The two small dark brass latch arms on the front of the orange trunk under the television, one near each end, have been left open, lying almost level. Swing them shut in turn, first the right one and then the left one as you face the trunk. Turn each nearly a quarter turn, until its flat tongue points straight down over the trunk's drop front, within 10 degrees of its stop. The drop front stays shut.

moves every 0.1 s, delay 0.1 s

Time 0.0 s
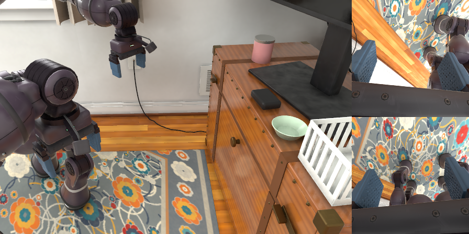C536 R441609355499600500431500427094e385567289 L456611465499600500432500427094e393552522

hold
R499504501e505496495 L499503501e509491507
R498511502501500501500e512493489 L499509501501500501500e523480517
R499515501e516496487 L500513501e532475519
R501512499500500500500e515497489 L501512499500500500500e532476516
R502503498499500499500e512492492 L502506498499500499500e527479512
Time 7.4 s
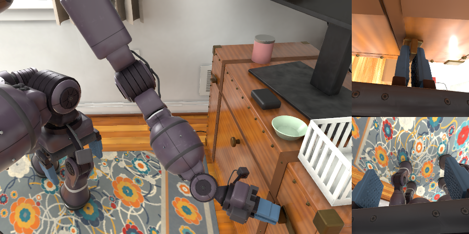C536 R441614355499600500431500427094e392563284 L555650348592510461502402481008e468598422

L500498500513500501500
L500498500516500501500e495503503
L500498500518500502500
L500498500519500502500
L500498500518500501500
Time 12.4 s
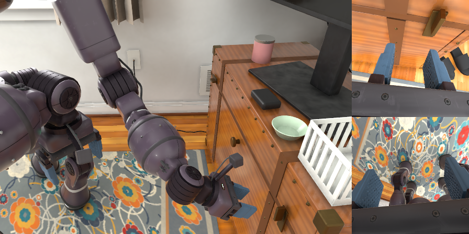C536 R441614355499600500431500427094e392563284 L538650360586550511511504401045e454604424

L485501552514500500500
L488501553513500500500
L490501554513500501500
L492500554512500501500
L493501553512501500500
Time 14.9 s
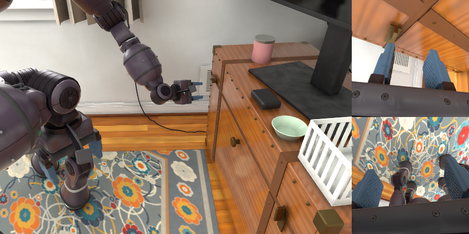C536 R441614355499600500431500427094e392563284 L521650504585517549504592461045e436575510

L498499540514501501500
L499499530511500501500
L500499516507499501500
hold
L500500500500500500500
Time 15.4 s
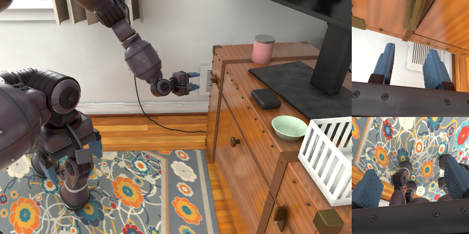C536 R441614355499600500431500427094e392563284 L520650523586507551502599483045e437573512

hold
hold
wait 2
L500501499
hold
L500501500
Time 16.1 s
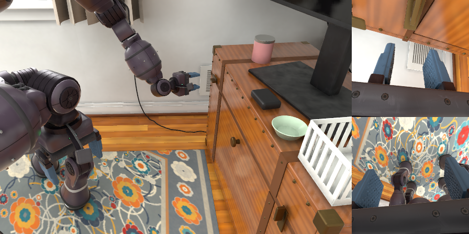C536 R441614355499600500431500427094e392563284 L520650523586507551502599483045e437573511

hold
hold
L513499497500507499482
L525498495501515498500
L531497494501518497500
L529497494501518497500
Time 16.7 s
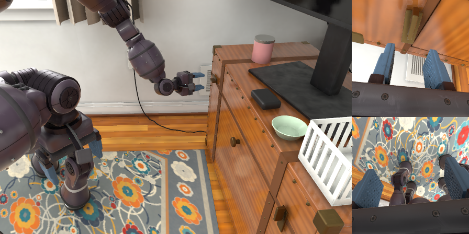C536 R441614355499600500431500427094e392563284 L527650521592505539502599483041e441573511

L524497494501517497500
L518498495501516498500
L511499496501511499500
L507499498501506499500
hold
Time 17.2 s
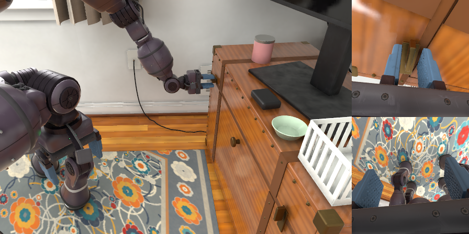C536 R441614355499600500431500427094e392563284 L537648518599500513502599485027e451572508

hold
hold
L500500500500500500473
hold
hold
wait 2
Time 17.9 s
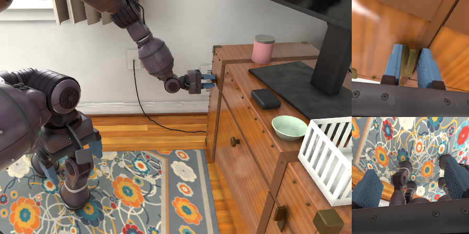C536 R441614355499600500431500427094e392563284 L537648518599500512502599485019e451572507

hold
hold
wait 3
L500501500484500498500e503499500
L500501500468500496500
L500501500458500495500
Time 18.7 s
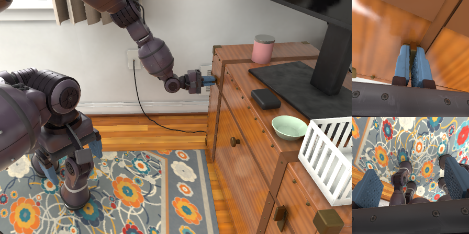C536 R441614355499600500431500427094e392563284 L538648518599500512503597476008e452572508

L500501500453500494500
L500501500451500493500
L500501500451500493500
L500501500456500494500
L500501500463500495500e501500500
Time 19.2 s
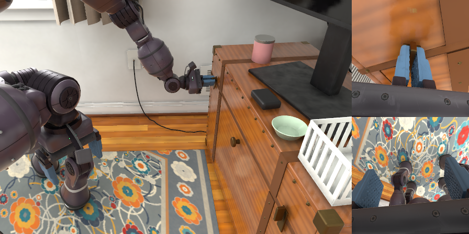C536 R441614355499600500431500427094e392563284 L538648518599500512510545411008e451573508

L500501500474500496500
L500501500484500498500
L500501500492500499500
L500501500497500499500
hold
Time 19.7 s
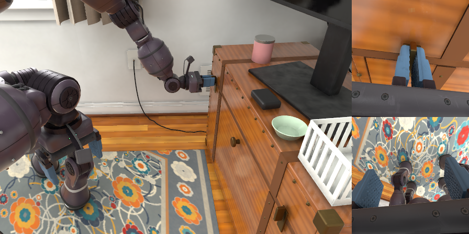C536 R441614355499600500431500427094e392564284 L538648518599500512512503401008e451572508

hold
L500500500500500500500
hold
hold
hold
L500500500500500500514
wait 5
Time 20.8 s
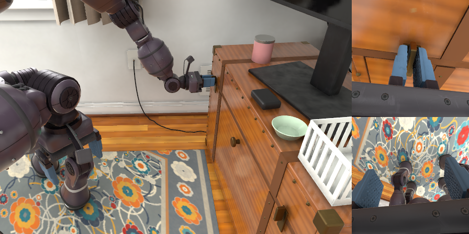C536 R441614355499600500431500427094e392564284 L538648518599500512512503401020e451572508

L499501500500500500540
L489503499500500500540
L476506497500500500540
L463508496500500500540
L455509494500500500532
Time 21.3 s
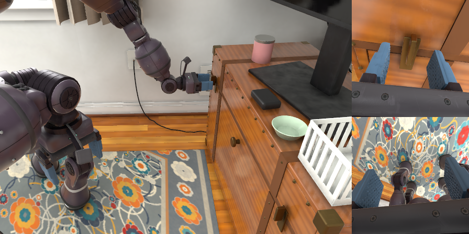C536 R441614355499600500431500427094e392564284 L532649518599500512512502401062e447573509

L456509494
L464507495
L479505497
hold
hold
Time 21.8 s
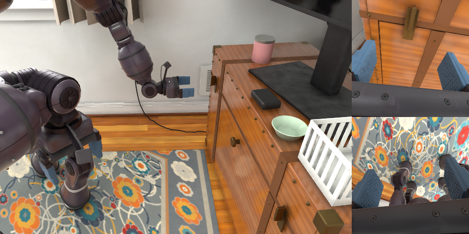C536 R441614355499600500431500427094e392564284 L513653515599501512512502401094e436573512

L500500500
hold
hold
hold
hold
